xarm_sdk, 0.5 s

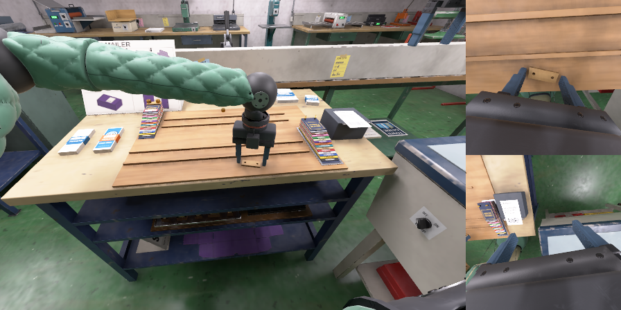R 599 -719 308, 0 0 -100, 0 -100 0, 110. L 529 -179 27, 0 1 -100, -40 -92 -1, 66. Camera 142 -27 400, 74 -18 -65, -24 -97 0
right.set_servo_cartesian([598.7, -718.6, 308.3, -179.9, 0.1, 0.0])
right.set_gripper_position(850)
left.set_servo_cartesian([529.2, -178.8, 26.9, -179.7, 0.1, -23.6])
left.set_gripper_position(513)

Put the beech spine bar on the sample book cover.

right.set_servo_cartesian([598.7, -718.5, 308.3, -179.8, 0.1, 0.0])
left.set_servo_cartesian([529.1, -178.6, 23.3, -179.7, 0.1, -23.6])
